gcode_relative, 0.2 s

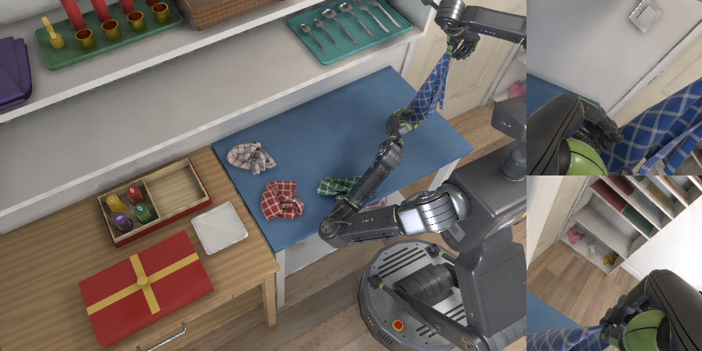R 432 -118 1251, 0 -1 -100, 4 -100 1, 0, tips 17 44 125, 22 54 127, 3 47 126, -12 47 122, -28 49 109. L 400 -16 1027, 5 -98 -20, -100 -5 0, 28, tips 15 -26 124, 21 -68 125, 4 -69 125, -12 -69 121, -28 -71 109. Base. Camera -269 856 2206, 50 -21 -84, -45 -89 -4

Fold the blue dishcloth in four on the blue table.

T2 G91 G1 X0.0 Y0.0 Z0.0 A0.0 B0.0 C0.0 S27.4
